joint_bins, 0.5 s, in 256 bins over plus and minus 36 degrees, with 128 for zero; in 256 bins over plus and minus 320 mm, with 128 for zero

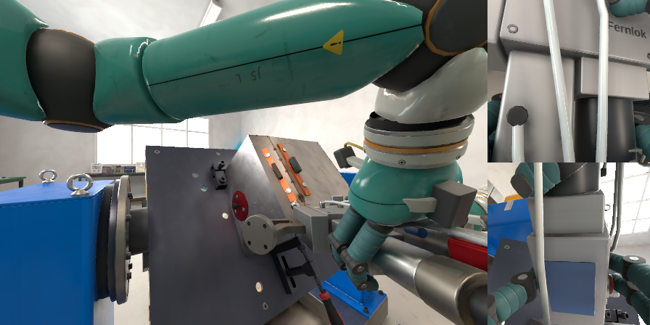R joints 94 77 -116 89 25 58 57, 490 -192 987, 12 97 -22, 13 21 97, 54, tips 0 -29 146, 12 39 146, -12 46 146. L joints 100 17 -72 102 -119 84 24, 405 -163 977, 41 -24 -88, 6 -96 29, 71, tips 0 51 144, 12 -39 146, -12 -35 145. Torso joints 473. Base. Head 3 0. Camera 199 4 1097, 100 5 0, 5 -100 0

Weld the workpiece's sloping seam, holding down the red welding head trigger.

124 129 128 129 128 129 124 80 128 128 128 128 128 128 128 128 128 126 125 125 128 125 127 131 114 128 128 128 128 128 128 128 128 128 128 128 128 128 128 128
